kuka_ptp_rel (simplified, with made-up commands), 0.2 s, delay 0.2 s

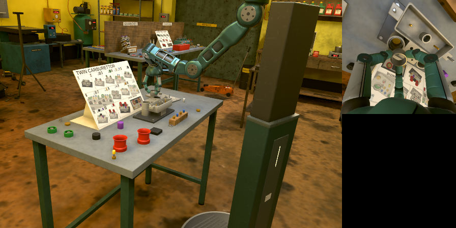R joints -26 34 75 -42 -104 -104, 543 148 126, 0 -1 -100, -47 88 -1, 34, tips 0 -26 152, 22 13 152, -22 13 152. Torso joints 811. Base. Camera -660 1031 545, 71 -61 -35, -63 -78 7

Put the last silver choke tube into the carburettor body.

PTP_REL {A1 -3.68, A2 -0.32, A3 -0.11, A4 -0.37, A5 -1.74, A6 2.61}
GRIP(19.6)
